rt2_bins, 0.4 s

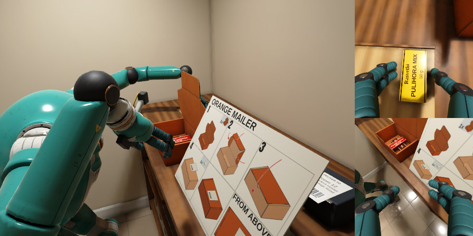R 357 -297 1055, 33 52 -78, 84 -54 -1, 60, tips 0 -39 146, 12 38 146, -12 38 146. L 615 304 889, 13 -47 -87, -99 -16 -6, 69, tips 0 44 146, 12 -43 147, -12 -43 147. Base. Camera 356 -812 1333, 12 92 -37, 98 -17 -8

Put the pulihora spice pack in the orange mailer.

0 128 128 128 128 128 128 134 128 128 128 128 128 128 128 128 128 128 128 120 128 128 128 114 128 128 128 128 128 128 128 128 128 128 128 128
